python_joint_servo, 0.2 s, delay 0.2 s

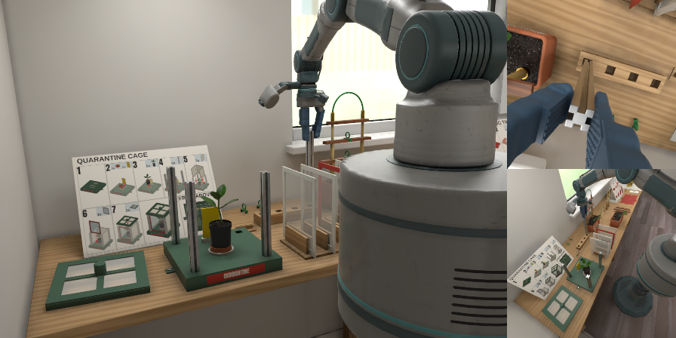R joints -11 63 53 0 64 -14, 756 146 280, 0 0 -100, -43 90 0, 19. Torso joints 344. Base. Camera -646 294 477, 98 3 -21, 2 -100 -3
arm.servo_j([-0.199, 1.101, 0.918, 0.001, 1.118, -0.242])
arm.gripper.move(0.019)
torso.move(0.344)
base.move(0.000, 0.000, 0.000)

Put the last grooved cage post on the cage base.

arm.servo_j([-0.292, 0.942, 1.139, 0.000, 1.056, -0.140])
arm.gripper.move(0.000)
